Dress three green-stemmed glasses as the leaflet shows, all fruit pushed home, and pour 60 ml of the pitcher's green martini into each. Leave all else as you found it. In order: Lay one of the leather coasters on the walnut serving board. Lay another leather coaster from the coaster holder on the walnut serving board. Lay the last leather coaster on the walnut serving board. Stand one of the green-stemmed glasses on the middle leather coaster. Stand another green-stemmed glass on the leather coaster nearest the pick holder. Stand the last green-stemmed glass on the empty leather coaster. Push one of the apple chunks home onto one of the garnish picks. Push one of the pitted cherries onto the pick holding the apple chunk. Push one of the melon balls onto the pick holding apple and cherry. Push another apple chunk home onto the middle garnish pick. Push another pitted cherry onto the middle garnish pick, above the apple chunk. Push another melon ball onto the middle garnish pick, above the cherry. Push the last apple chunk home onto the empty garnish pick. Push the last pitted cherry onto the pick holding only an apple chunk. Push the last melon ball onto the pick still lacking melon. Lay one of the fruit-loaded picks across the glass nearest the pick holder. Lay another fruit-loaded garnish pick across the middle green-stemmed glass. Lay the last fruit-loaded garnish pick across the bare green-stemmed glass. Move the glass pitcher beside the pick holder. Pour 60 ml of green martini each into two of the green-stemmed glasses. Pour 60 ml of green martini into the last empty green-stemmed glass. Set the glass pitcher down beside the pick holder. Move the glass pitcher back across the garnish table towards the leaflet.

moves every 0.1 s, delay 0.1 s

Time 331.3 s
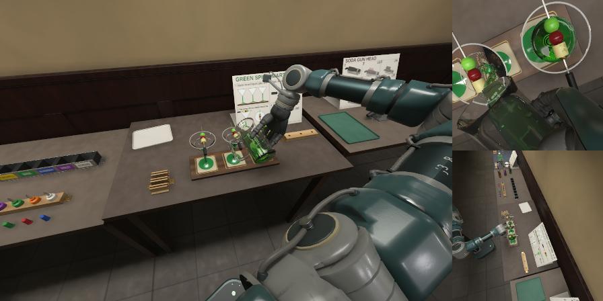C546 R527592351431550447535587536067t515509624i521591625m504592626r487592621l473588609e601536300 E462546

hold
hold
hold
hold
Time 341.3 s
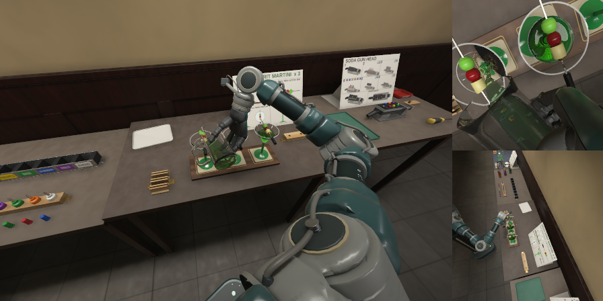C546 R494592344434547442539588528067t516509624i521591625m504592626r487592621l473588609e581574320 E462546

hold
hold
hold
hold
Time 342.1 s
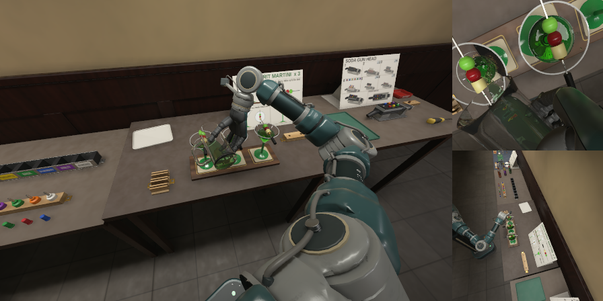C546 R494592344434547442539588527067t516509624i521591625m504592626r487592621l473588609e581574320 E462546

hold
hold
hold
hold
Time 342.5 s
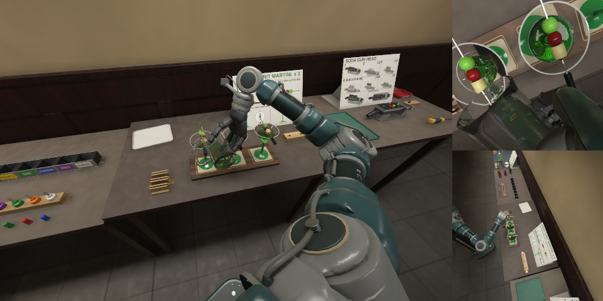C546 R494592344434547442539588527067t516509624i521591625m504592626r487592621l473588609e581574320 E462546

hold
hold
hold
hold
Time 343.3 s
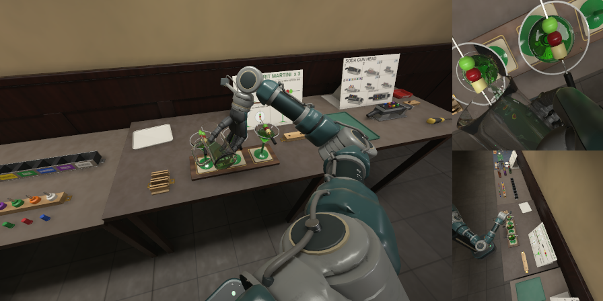C546 R494592344434547442539588527067t516509624i521591625m504592626r487592621l473588609e581574320 E462546

hold
hold
hold
hold
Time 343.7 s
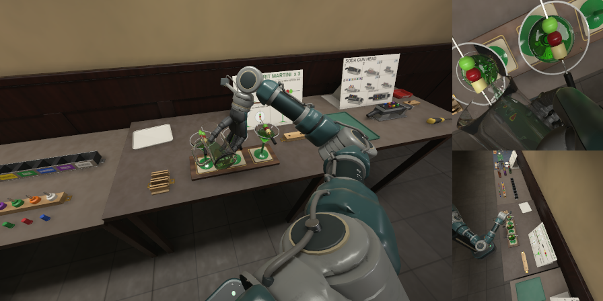C546 R494592344434547442539588527067t516509624i521591625m504592626r487592621l473588609e581574320 E462546

hold
hold
R500498498499500499500
hold
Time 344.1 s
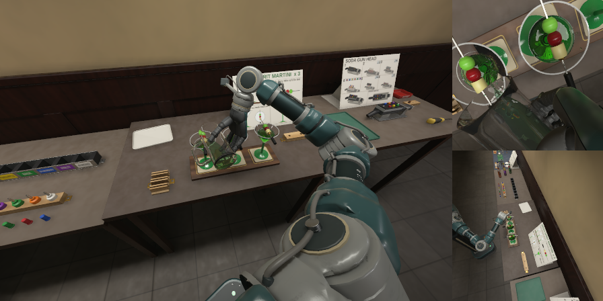C546 R494592344434547442539588527067t516509624i521591625m504592626r487592621l473588609e581574320 E462546

R500498499
hold
hold
hold
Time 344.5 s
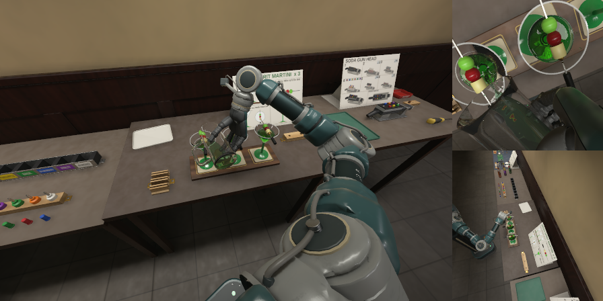C546 R494591344434547442539588527067t516509624i521591625m504592626r487592621l473588609e580574321 E462546

hold
hold
hold
hold
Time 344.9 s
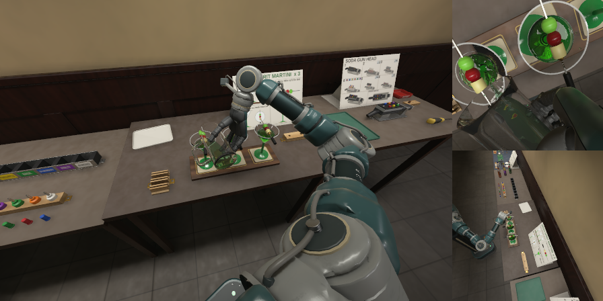C546 R494591344434547442539588527067t516509624i521591625m504592626r487592621l473588609e580574321 E462546

hold
hold
hold
hold
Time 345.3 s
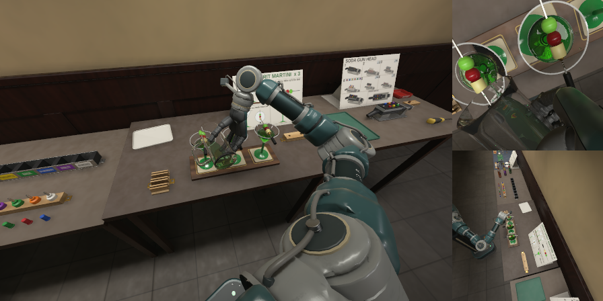C546 R494591344434547442539588527067t516509624i521591625m504592626r487592621l473588609e580574321 E462546

hold
hold
hold
hold
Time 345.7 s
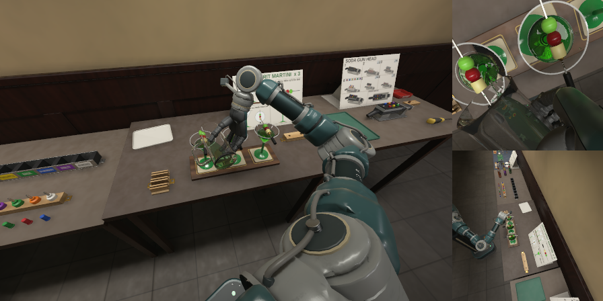C546 R494591344434547442539588527067t516509624i521591625m504592626r487592621l473588609e580574321 E462546

hold
hold
R500497499499500500500
hold
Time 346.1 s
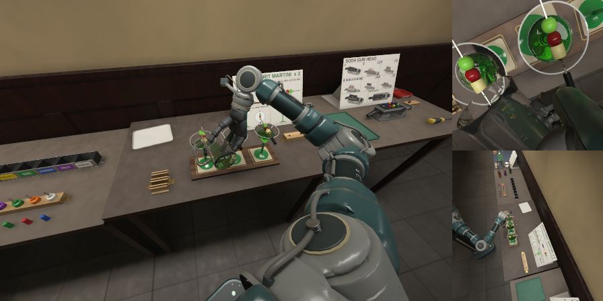C546 R494591344434547442539588527067t516509624i521591625m504592626r487592621l473588609e580574321 E462546

hold
hold
hold
R500499498
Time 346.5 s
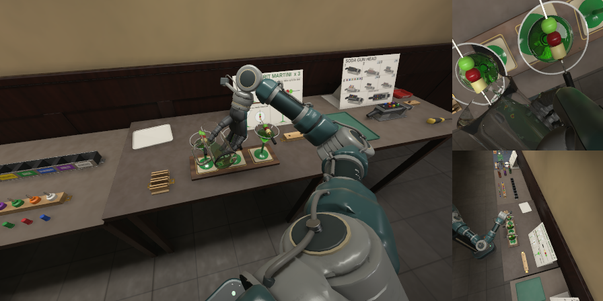C546 R494591345434547441539588526067t516509624i521591625m504592626r487592621l473588609e580574321 E462546

hold
R500499498
hold
hold
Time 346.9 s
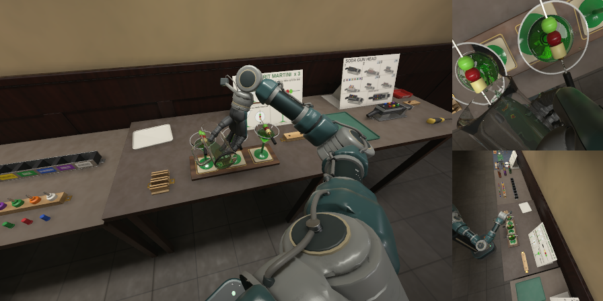C546 R494591344434547441539588526067t516509624i521591625m504592626r487592621l473588609e580574321 E462546

hold
hold
hold
hold
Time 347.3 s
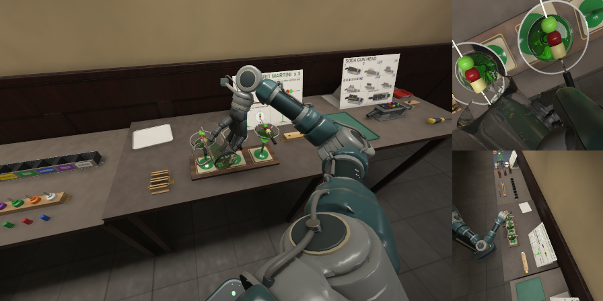C546 R494591344434547441539588526067t516509624i521591625m504592626r487592621l473588609e580574321 E462546

R501500497504500502500
R501502495508500503500
hold
R501500497503500501500
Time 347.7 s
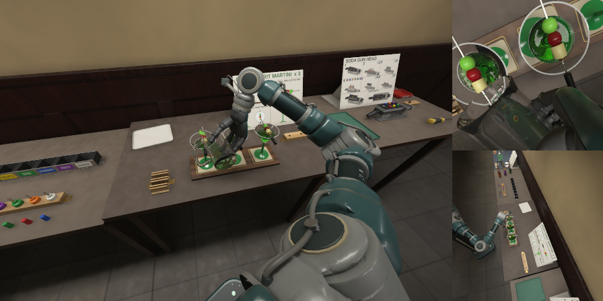C546 R494592344433548444537588531067t516509624i521591625m504592626r487592621l473588609e583573319 E462546

hold
hold
R500498499
hold
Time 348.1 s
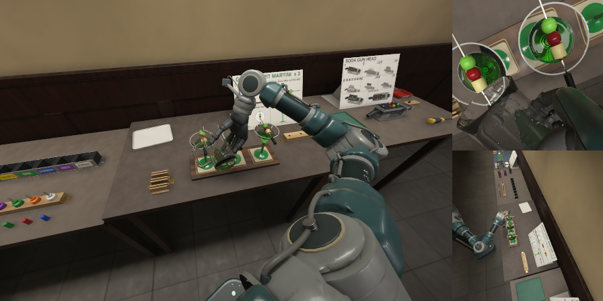C546 R494593344433549445537587533067t516509624i521591625m504592626r487592621l473588609e584572318 E462546

R500498499
hold
R500498499
hold
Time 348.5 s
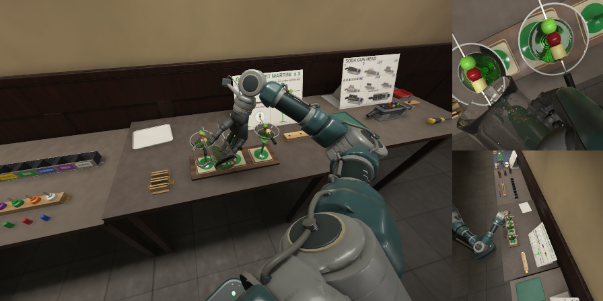C546 R495592344433549445537587533067t516509624i521591625m504592626r487592621l473588609e584572318 E462546

hold
hold
hold
hold
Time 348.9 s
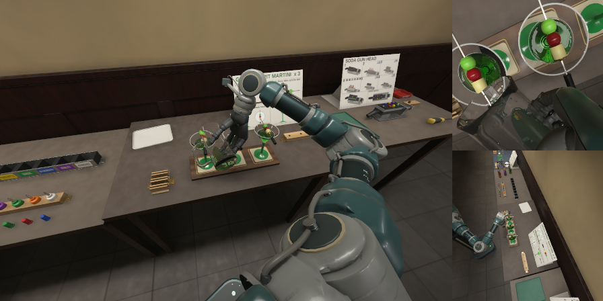C546 R495592344433549445537587533067t516509624i521591625m504592626r487592621l473588609e584572319 E462546

hold
hold
hold
R504491498504500502500
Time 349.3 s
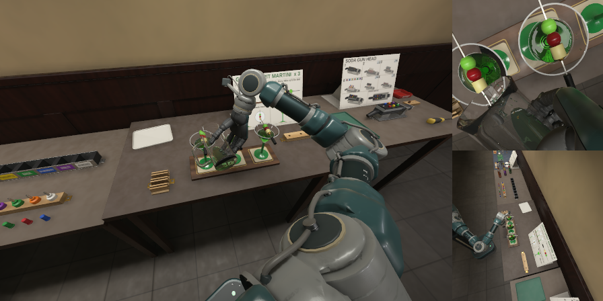C546 R495592344433549445537587533067t516509624i521591625m504592626r487592621l473588609e584572319 E462546

R510483498508501503500
R524477499511502502500
R535476501511502501500e541425466
R543475504512502500500e537408454
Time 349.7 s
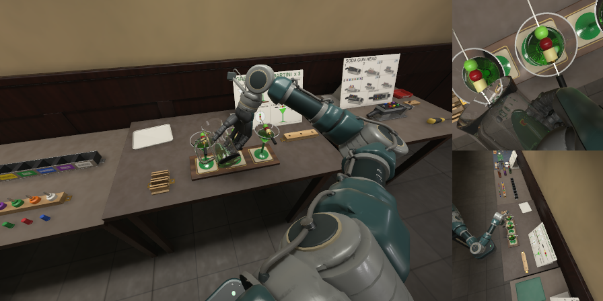C546 R499588344430552451535585540067t516509624i521591625m504592626r487592621l473588609e591563314 E462546

R549475507512503500500e528418447
R552477510513503501500
R553482512513504501500
R553487515513504501500
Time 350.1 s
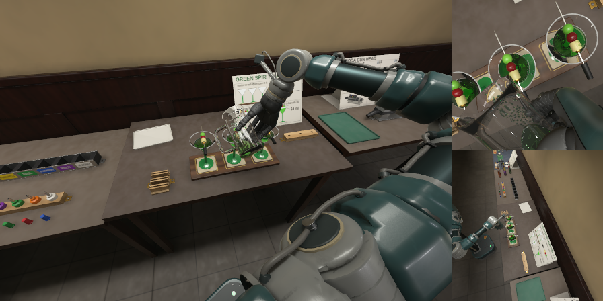C546 R518579348429559462536577553067t516509624i521591625m504592626r487592621l473588609e604531294 E462546

R553490517513504501500
R553493518513504501500
R553495518514504501500
R553497519514504501500
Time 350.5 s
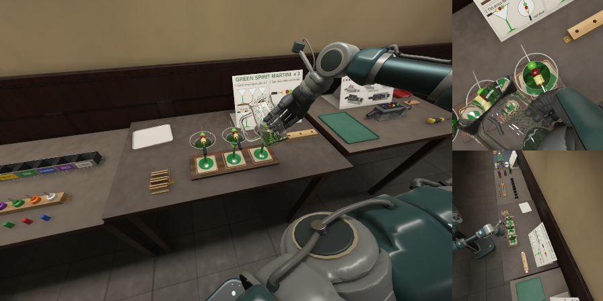C546 R539575356425563478537567565067t516509624i521591625m504592626r487592621l473588609e608525278 E462546

R553497520513504502500
R553498521513504502500
R552498521514504502500
R551499521514504501500
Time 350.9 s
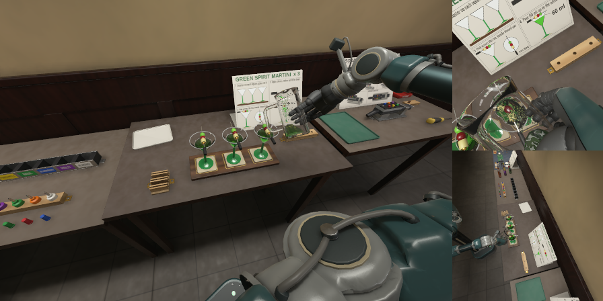C546 R561574365423563494539555574067t516509624i521591625m504592626r487592621l473588609e612528269 E462546

R548501520513505501500
R542504518513506501500
R536508517514507501500
R529512515514508501500
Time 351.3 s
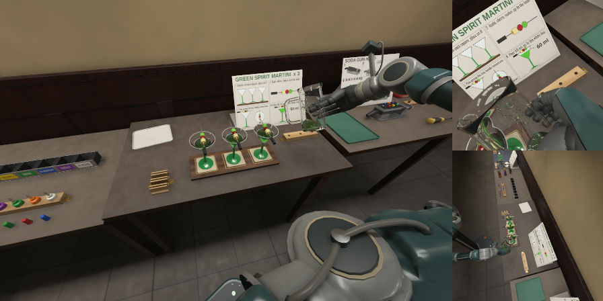C546 R581575375421561511543540581067t515509624i521591625m504592626r487592621l473588609e614535265 E462546

R523516513513509501500
R515521511513510501500
R509525510513511501500
R501530509513513501500
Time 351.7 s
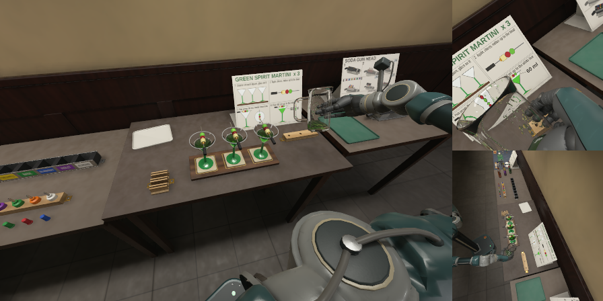C546 R591582382423555532552526581067t515509624i521591625m504592626r487592621l473588609e616542262 E462546

R494534507513514502500
R487537505512514502500
R482539505512514502500e488472542
R480541504512515501500e487486549
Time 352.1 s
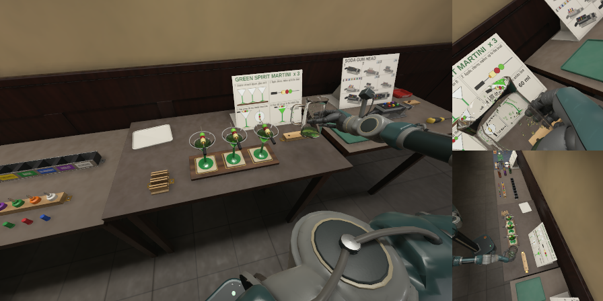C546 R591596386430546555566513574067t515509624i521591625m504592626r487592621l473588609e615540265 E462546

R481543504513516501500e489510548
R485540503512515501500
R487536502509511501500t504539491
R491529502506507501500
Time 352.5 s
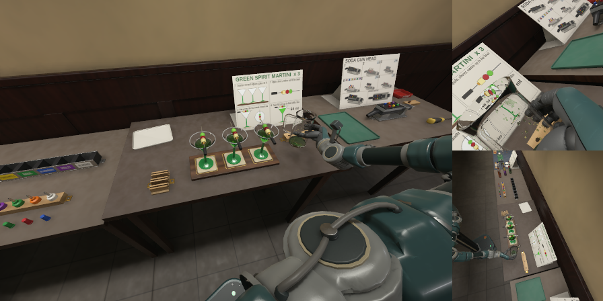C546 R585613388443534575580502560067t515509624i521591625m504592626r487592621l473588609e610539284 E462546

R495524500
R498516499
R499507499
hold
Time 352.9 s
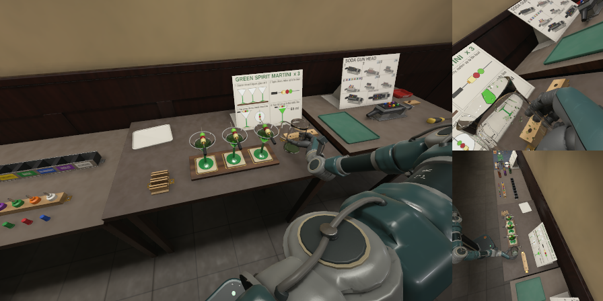C546 R583624389448530580584500555067t515509624i521591625m504592626r487592621l473588609e607546293 E462546

R500497498501501500500
R500497498
hold
hold
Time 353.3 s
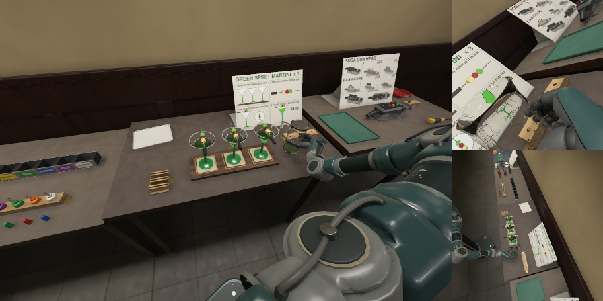C546 R583624389448529580584500554067t515509624i521591625m504592626r487592621l473588609e606547294 E462546

hold
R499498499
hold
hold
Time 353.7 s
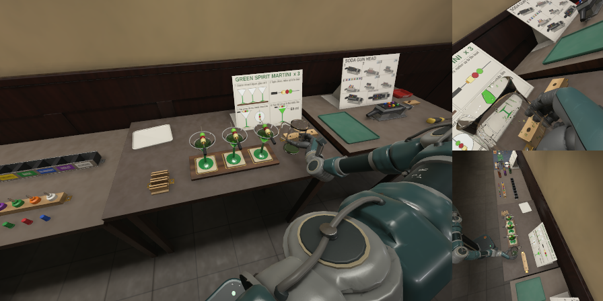C546 R583624389448529580584500554067t515509624i521591625m504592626r487592621l473588609e606547294 E462546

R499499499
R499501499
R499503499
R499504498
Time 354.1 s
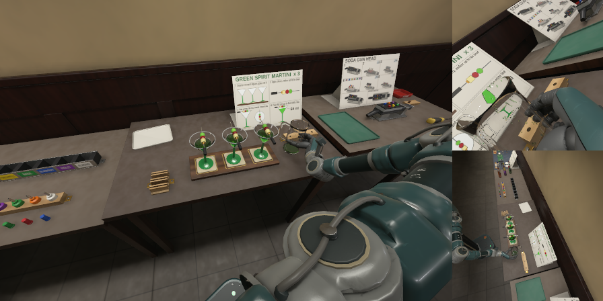C546 R583625389448529580584500554067t515509624i521591625m504592626r487592621l473588609e606547294 E462546

R499505498
R499504498
R499504499
R500504499
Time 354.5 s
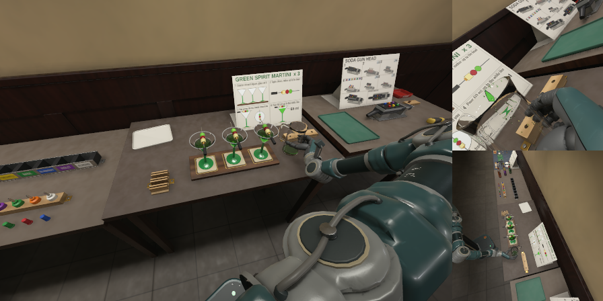C546 R583627389448529580584500554067t515509624i521591625m504592626r487592621l473588609e605548296 E462546

R500504499
R499504499
R499505498
R499498499
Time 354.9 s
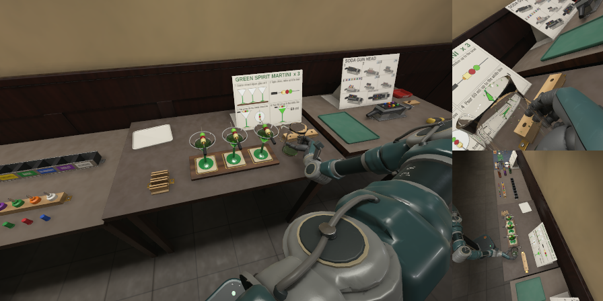C546 R583629389448529581584499554067t516509625i521591625m504592626r487592621l473588609e605550298 E462546

hold
hold
hold
hold
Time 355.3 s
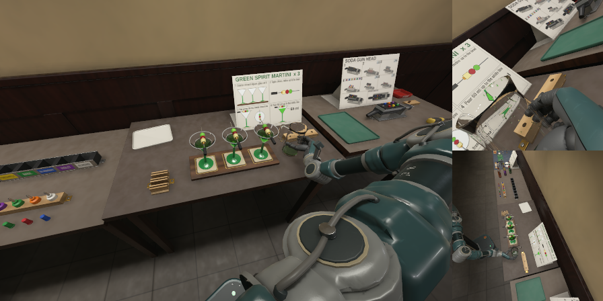C546 R583629389448529581584499554067t516509625i521591625m504591626r487591621l473588609e605549297 E462546

hold
R499499499t501528496i500484500m500490499r500496500
Rt500508500i500495500m500497500r500499500
Rt500499500i500501500m500501500r500501500
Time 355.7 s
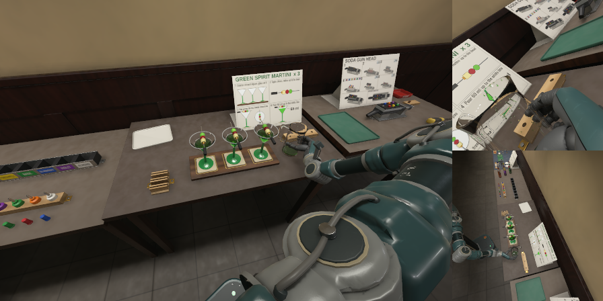C546 R583629389448529581584500554068t516509625i521591625m504592626r487591621l473588609e605549297 E462546

Rt500499500i500502500m500502500r500502500l500502499
Rt501499500i500502500m500502500r500502500
Rt501499500i500502500m500502500r500503500l500504499
Rt501494499i500506500m500506500r500506500l499507498
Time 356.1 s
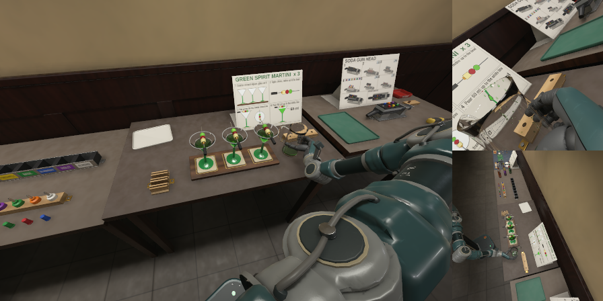C546 R583629389448529580584500554073t516505624i521593625m504593626r487593621l473587610e605549298 E462546

Rt500487499i500508500m500511500r500510500l500509497
Rt499485499i500508500m500511500r500511500l500510495
Rt499488499i500505499l500508496
Ri500504499r501503500l499507497
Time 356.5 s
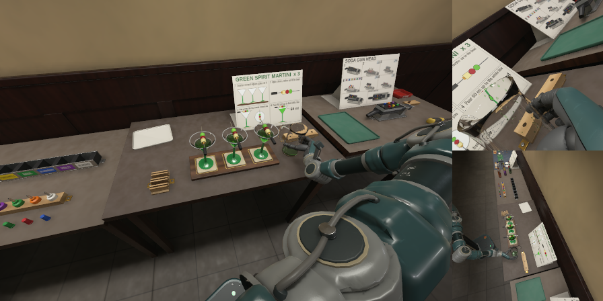C546 R583629389448529580584500554094t516493624i521602625m504604626r487604621l473596607e605549297 E462546

Ri500503499l499506497
R499499499l499505497
hold
hold
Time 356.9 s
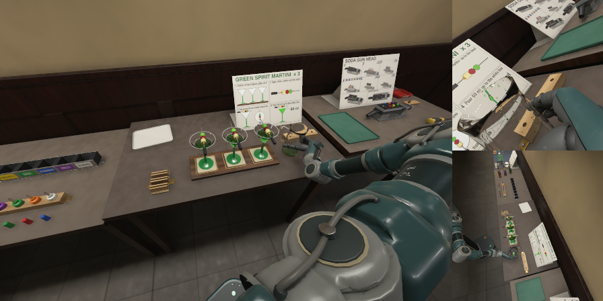C546 R583629389448529580584500554096t515488623i521606624m504606626r488607621l473603603e605549297 E462546

hold
R505496491l500499501
R510492482
R516489473l499500500
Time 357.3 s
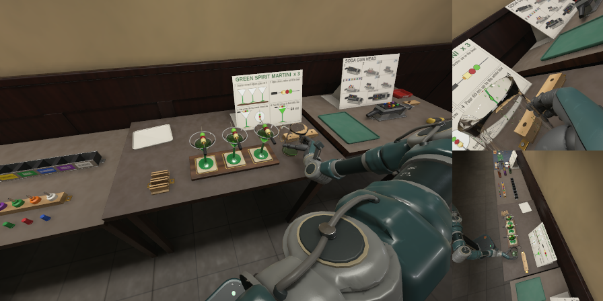C546 R583628388448529580584500554096t515488623i521606624m504606626r488607621l472604602e605549297 E462546

R518487470l500501500
R519487469
R518487470
R516489473
